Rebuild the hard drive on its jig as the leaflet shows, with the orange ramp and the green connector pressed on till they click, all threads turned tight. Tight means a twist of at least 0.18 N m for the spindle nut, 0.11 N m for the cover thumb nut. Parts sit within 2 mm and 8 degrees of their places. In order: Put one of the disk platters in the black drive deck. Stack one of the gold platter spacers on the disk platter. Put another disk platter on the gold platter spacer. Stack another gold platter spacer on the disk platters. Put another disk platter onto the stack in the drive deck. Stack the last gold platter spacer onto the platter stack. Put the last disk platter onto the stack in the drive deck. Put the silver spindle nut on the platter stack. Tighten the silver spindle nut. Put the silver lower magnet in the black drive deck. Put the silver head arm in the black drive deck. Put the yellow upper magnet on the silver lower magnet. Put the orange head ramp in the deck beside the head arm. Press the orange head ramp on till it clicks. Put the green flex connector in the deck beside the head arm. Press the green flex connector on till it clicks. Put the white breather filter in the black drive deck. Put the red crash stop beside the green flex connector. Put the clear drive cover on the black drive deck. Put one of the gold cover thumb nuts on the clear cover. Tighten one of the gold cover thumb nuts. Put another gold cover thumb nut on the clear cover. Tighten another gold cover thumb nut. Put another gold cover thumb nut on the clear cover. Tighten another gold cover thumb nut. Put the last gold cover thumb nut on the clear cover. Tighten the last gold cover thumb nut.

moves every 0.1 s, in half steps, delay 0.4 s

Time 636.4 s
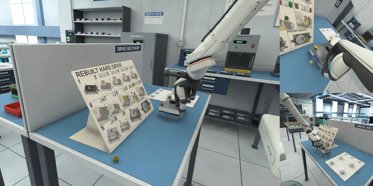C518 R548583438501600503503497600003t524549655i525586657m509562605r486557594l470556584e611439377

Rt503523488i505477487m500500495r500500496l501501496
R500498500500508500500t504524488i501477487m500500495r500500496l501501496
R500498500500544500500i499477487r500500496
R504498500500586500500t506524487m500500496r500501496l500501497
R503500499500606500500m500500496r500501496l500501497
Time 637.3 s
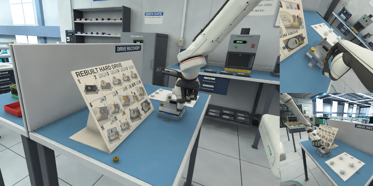C518 R548583438502600503544496590000t523550654i526582657m509562596r486557586l470558577e600444380

R500502500498608499500m500502498r500502498l500501498
R500502500499610502500
R502502501499600502500
R502500501497562501500r499502499
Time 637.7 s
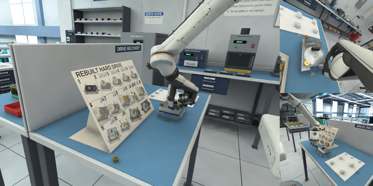C518 R548583438503600502592496539000t524550654i526582657m509562591r486558582l469559574e589451387

hold
R503500499499504502500
hold
hold
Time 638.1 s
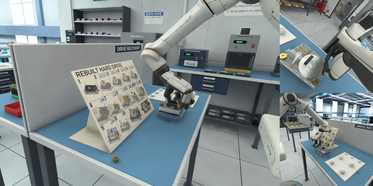C518 R548583438504600499590496456001t523551654i526582657m509564589r486560580l469560572e584461402

hold
hold
hold
hold
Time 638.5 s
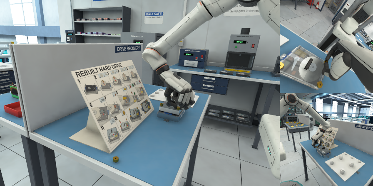C518 R548583438503600498588496452001t524550654i526582657m509564589r485561579l469560572e584461402

hold
hold
hold
hold
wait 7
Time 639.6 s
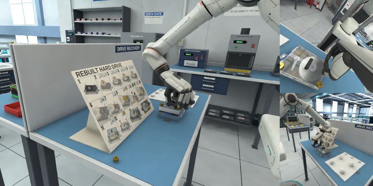C518 R548583438503600498588496452001t524550654i526582657m509564589r485561579l469560572e584461402

R503500499500534500500
R502500501500564500500
R502500501500548500500
R502500501500518500500
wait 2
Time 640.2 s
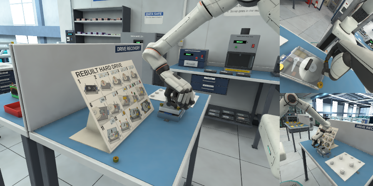C518 R548583438503600498583496444001t524550654i526582657m509564589r485561579l469560572e585462403

hold
R503500499500534500500
R502500501500564500500
R502500501499548502500
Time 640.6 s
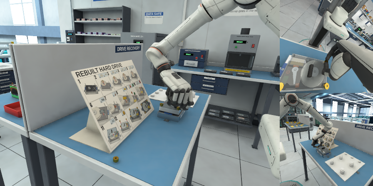C518 R547583438503600498569496428001t523551654i526582657m509564589r485561579l469560572e586462406

R502500501499518502500
hold
hold
hold
